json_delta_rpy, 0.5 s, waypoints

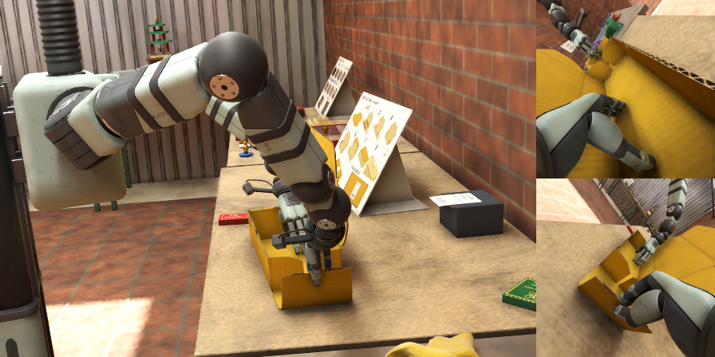R 427 -226 62, 2 9 -100, 20 97 10, 0, tips 13 29 104, 18 39 104, 4 41 103, -11 41 103. L 489 84 12, 3 -3 -100, 3 100 -3, 81, tips 13 12 102, 18 -89 104, 3 -90 105, -10 -90 102. Base. Camera 56 -1273 537, 26 93 -25, 95 -29 -7

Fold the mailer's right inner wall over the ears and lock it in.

{"right": {"position": {"x": 5.1, "y": 18.7, "z": 43.7}, "rotation": {"roll": -0.1, "pitch": 0.2, "yaw": -0.2}, "thumb": {"thumb_x": 2.9, "thumb_y": 24.2, "thumb_z": -11.1}, "index": {"index_x": -2.4, "index_y": -13.7, "index_z": -7.2}, "middle": {"middle_x": 0.0, "middle_y": -3.0, "middle_z": -1.5}, "ring": {"ring_x": 1.8, "ring_y": -6.7, "ring_z": -3.2}}, "left": {"position": {"x": -3.0, "y": 3.6, "z": -16.4}, "rotation": {"roll": -0.1, "pitch": 0.8, "yaw": -0.1}, "grip": 0.91, "thumb": {"thumb_x": -2.1, "thumb_y": -6.9, "thumb_z": 1.2}, "index": {"index_x": -0.1, "index_y": -0.1, "index_z": 0.0}, "middle": {"middle_x": 0.0, "middle_y": 6.0, "middle_z": 2.0}, "ring": {"ring_x": 0.1, "ring_y": 0.0, "ring_z": 0.0}}, "base": {"forward": 0.0, "left": 0.1, "turn_left": 0.0}}
